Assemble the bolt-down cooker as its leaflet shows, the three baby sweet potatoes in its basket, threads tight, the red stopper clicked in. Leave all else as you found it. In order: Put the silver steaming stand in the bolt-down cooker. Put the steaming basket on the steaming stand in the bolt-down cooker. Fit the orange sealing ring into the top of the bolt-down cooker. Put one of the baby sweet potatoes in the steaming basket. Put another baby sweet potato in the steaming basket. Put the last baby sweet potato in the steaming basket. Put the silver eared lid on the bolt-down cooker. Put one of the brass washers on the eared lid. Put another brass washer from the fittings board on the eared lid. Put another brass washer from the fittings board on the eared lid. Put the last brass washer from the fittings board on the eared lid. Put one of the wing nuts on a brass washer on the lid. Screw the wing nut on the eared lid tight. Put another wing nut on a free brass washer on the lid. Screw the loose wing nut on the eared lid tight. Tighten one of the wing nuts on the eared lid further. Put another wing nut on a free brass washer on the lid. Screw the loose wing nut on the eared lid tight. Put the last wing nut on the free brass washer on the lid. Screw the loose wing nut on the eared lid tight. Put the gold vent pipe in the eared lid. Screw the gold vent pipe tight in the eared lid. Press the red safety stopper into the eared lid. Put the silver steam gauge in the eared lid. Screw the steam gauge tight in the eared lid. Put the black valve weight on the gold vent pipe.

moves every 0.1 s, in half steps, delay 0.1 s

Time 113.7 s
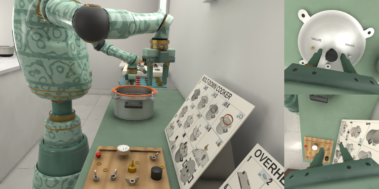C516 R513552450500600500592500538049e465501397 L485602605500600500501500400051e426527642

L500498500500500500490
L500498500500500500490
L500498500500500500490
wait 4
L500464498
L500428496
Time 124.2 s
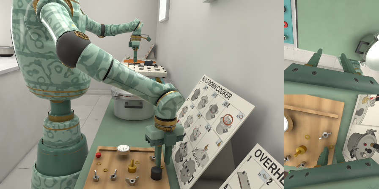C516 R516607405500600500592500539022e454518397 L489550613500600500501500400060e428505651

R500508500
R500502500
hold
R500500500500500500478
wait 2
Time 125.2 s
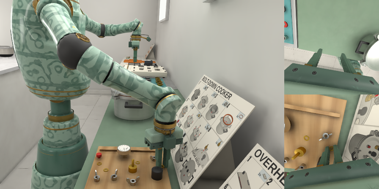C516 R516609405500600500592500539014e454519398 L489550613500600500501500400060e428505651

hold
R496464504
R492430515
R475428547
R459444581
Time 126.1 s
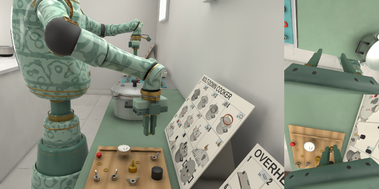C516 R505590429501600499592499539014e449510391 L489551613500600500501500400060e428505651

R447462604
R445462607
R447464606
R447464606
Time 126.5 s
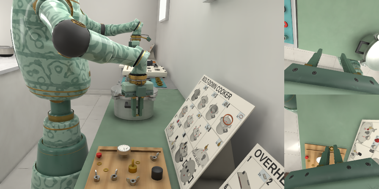C516 R495583449501600500592499539014e453511394 L489550613500600500501500400060e428505651

R447464604
R447462604
R447462604
R449464604
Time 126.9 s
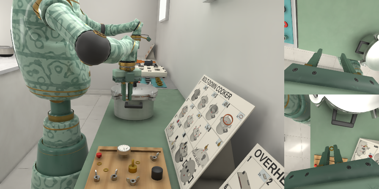C516 R483574475501600500592499539014e464517404 L489550613500600500501500400060e428505651

R449464604
R451466600498500502500
R457470583
R465476564
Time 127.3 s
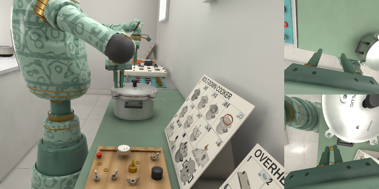C516 R472567498501600499592500539014e481518425 L489550613500600500501500400060e428505651

R480488534
R495496509502500500500
hold
hold
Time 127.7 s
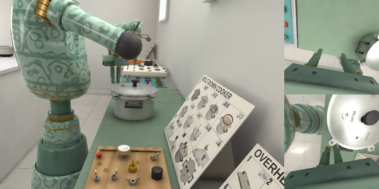C516 R469564504500600500592500539014e486516436 L489550613500600500501500400060e428505651

R500516500e490520497
R500534500
R502538498
R502532496
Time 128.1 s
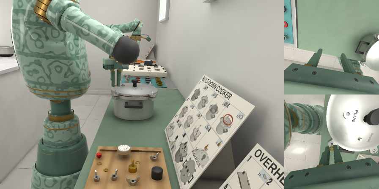C516 R469569504500600500592500539014e484520435 L489551613500600500501500400060e428504651

R500524498
R500516500
hold
hold
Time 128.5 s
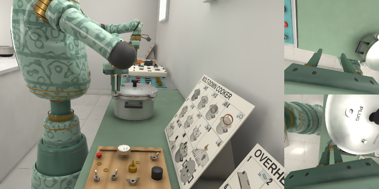C516 R469574504500600500592500539014e482524434 L489550613500600500501500400060e428505651

hold
hold
R498510500
R498520500
R500514500
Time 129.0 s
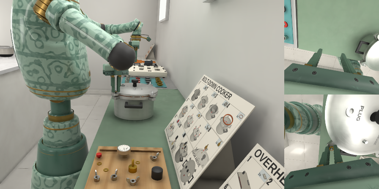C516 R469575504500600500592500539014e481525434 L489550613500600500501500400060e428504651

R500504498500500500514
R500502498500500500510
hold
R500502500
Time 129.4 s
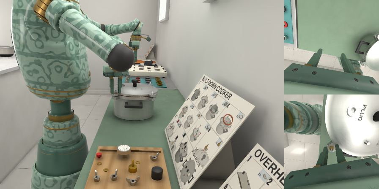C516 R469576504500600500592500539024e481526433 L489551613500600500501500400060e428504651

hold
hold
R501468492
R500442478e516460482
R497462440e485472439
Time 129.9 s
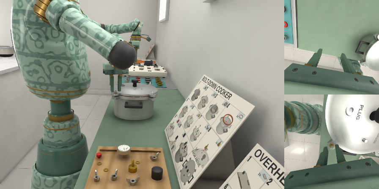C516 R469572503500600500592500539024e482524433 L489551613500600500501500400060e428505651

R495498402e448490395
R495522386
R495532384
R496536388500500500500
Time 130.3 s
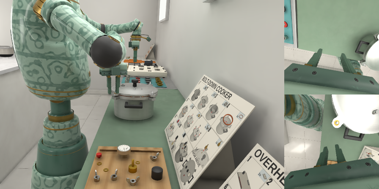C516 R468571485500600500592500539024e472520413 L489550613500600500501500400060e428505651

R496536388500500500503
R497536386
R497534386500500500496
R497534386
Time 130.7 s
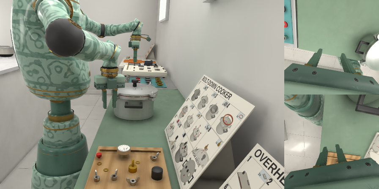C516 R467580457500600500592500539027e450510392 L489550613500600500501500400060e428505651

R496534388
R496534388500502500500
R496534390
R498534388
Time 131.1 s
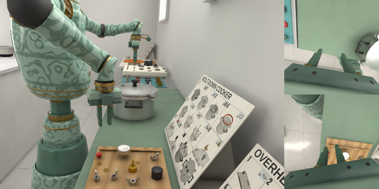C516 R466587435500600500592500539023e434494383 L489550613500600500501500400060e428505651

R496534390
R496528408
R498520430
R500510462
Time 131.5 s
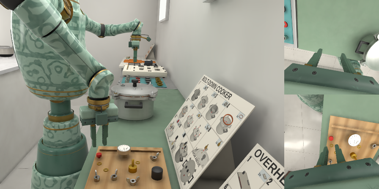C516 R465595409500600500592500539023e428485382 L489550613500600500501500400060e428505651

hold
hold
hold
hold
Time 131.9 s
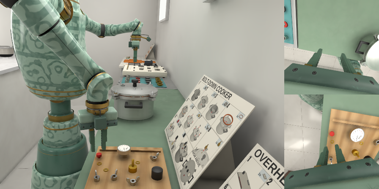C516 R465595406500600500592500539023e428485382 L489550613500600500501500400060e428505651

hold
R500526504
R503552506
R502556504
R500548502
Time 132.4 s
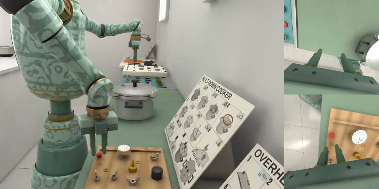C516 R466599407500600500592500539023e430489382 L489550613500600500501500400060e428505651

R500532502
R500516500
R500506498
hold
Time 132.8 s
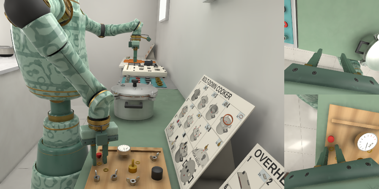C516 R466609407500600500592500539023e433495383 L489550613500600500501500400060e428505651

R500504498500500500477
hold
hold
R498504500
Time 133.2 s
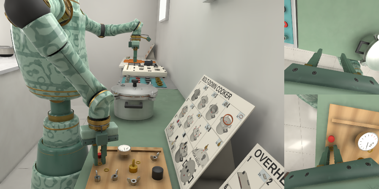C516 R466609407500600500592500539014e433495383 L489550613500600500501500400060e428505651

hold
hold
R503472510
R511444527
R526438557
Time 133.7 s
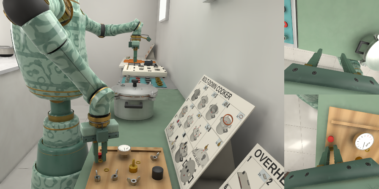C516 R467605409500600500592500539014e432494383 L489550613500600500501500400060e428505651

R540448586
R545456600
R547462601
R548462603e553550522
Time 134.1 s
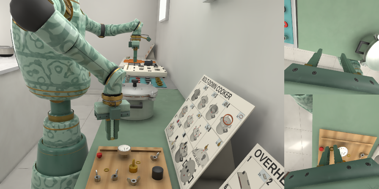C516 R476594427500600500592500539014e435496384 L489550613500600500501500400060e428505651

R547460601
R547460599500498500500
R545462600
R547460601
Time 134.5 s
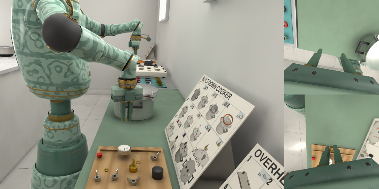C516 R486586449500600500592500539014e448507390 L489550613500600500501500400060e428504651

R547460601
R545462602
R545462600
R545462598
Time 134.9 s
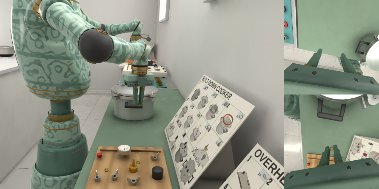C516 R497577472499600500592500539014e466515405 L489550613500600500501500400060e428504651

R545460602500500498500
R545460600
R545462598
R537468580
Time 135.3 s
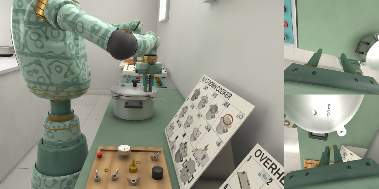C516 R508569494500600500592500539014e482515424 L489550613500600500501500400060e428504651

R527476559
R513488531
R503496510
hold
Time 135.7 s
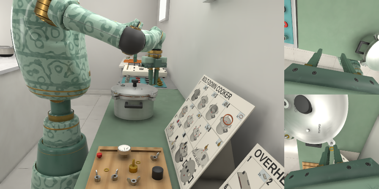C516 R513565505500600500592500539014e489512438 L489551613500600500501500400060e428504651

hold
R498516498
R498532498
R498536498
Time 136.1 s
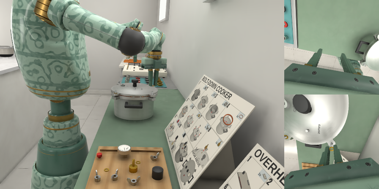C516 R513567505500600500592500539014e488513438 L489550613500600500501500400060e428504651

R498530500
R498522500
R498514500
hold
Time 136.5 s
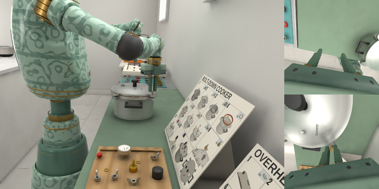C516 R513573505500600500592500539014e487517438 L489550613500600500501500400060e428504651

hold
hold
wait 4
R498508500
R498518500
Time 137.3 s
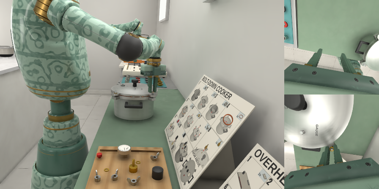C516 R513574505500600500592500539014e487517438 L489550613500600500501500400060e428504651

R498514500
R498504500500500500515
R498500500500500500510
hold
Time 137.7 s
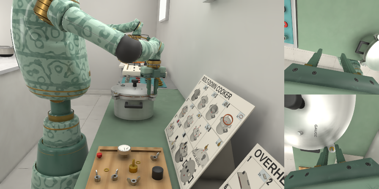C516 R512577505500600500592500539023e486519438 L489550613500600500501500400060e428504651

hold
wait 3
R499466492
R498440478
R492458443
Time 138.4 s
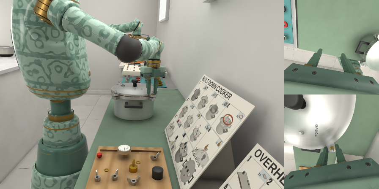C516 R512574504500600500592500539024e486517438 L489551613500600500501500400060e428504651

R483496405
R482520389
R483532387500500502500
R484536389
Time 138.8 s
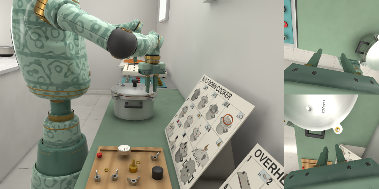C516 R510571487501600500592499539024e480514421 L489550613500600500501500400060e428504651

R482536389500500500503
R482536389500500500500
R482536391
R484536391
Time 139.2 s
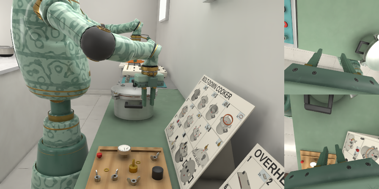C516 R506579462500600500592500539024e465513403 L489550613500600500501500400060e428504651

R484536389500500500503
R482536391500500500503
R482536389500500500495
R484536391
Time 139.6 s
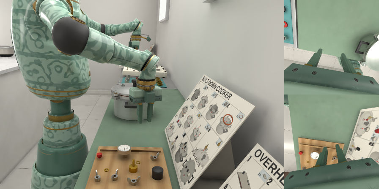C516 R501587438500600500592500539027e451508392 L489550613500600500501500400060e428504651

R484534393
R486528411
R489520433
R494510462
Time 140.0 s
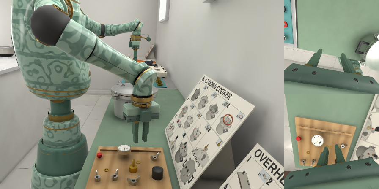C516 R498594415500600500592500540022e443503387 L489550613500600500501500400060e428504651

R499502490
hold
hold
R498526500
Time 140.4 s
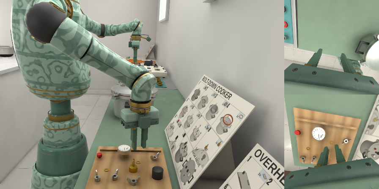C516 R497595410500600500592500540022e442502386 L489550613500600500501500400060e428504651

R498552498
R498556500500502500500
R500546500
R500530500
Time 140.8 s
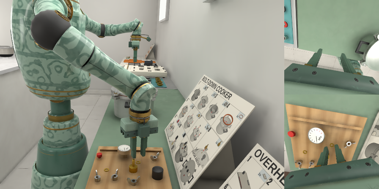C516 R497604410500600500592500539022e443507388 L489550613500600500501500400060e428504651

R500516500
R500506500
hold
hold
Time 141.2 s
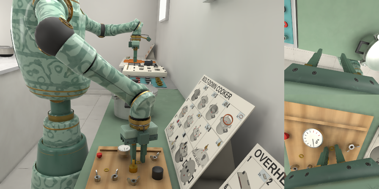C516 R497609410500600500592500539022e444510390 L489550613500600500501500400060e428504651

R498500500500500500478
hold
hold
R500500500
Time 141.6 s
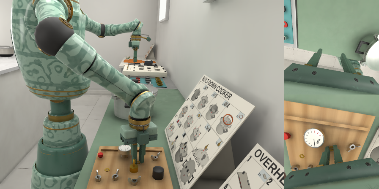C516 R497609410500600500592500539014e444510390 L489550613500600500501500400060e428504651

hold
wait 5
R499468508
R496434523
R488428554
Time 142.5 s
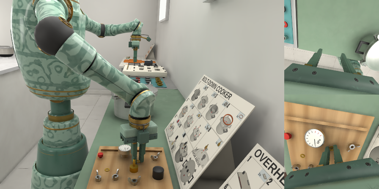C516 R497606411500600500592500539014e444508389 L489551613500600500501500400060e428504651

R479438585
R479450603
R478462609
R476464613
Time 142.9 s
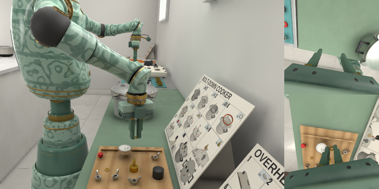C516 R494593427500600500592500539014e444505388 L489550613500600500501500400060e428504651

R476464613
R476464613
R476464611500498500500
R476466609
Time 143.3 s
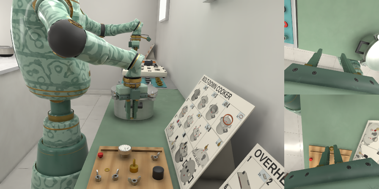C516 R490586449500600500592500538014e452512394 L489550613500600500501500400060e428504651

R476464611
R476464611
R476466609
R476464611
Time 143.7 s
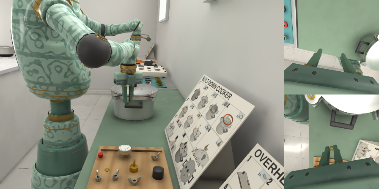C516 R485578474501600500592499539014e467520408 L489550613500600500501500400060e428504651

R478464609498500500500
R476468609
R476472611
R476474613
